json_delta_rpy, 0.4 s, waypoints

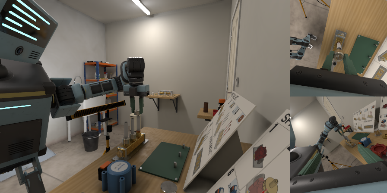R 425 -140 277, 0 100 -7, 92 -3 -39, 110. L 437 433 174, -1 6 -100, 94 34 1, 30. Camera 901 -47 324, -65 75 -13, 76 65 0

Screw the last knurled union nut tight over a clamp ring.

{"right": {"position": {"x": 0.0, "y": -0.2, "z": -0.1}}, "left": {"position": {"x": -3.6, "y": 9.1, "z": -25.1}, "rotation": {"roll": 7.6, "pitch": 2.7, "yaw": 0.2}, "grip": 0.18}}
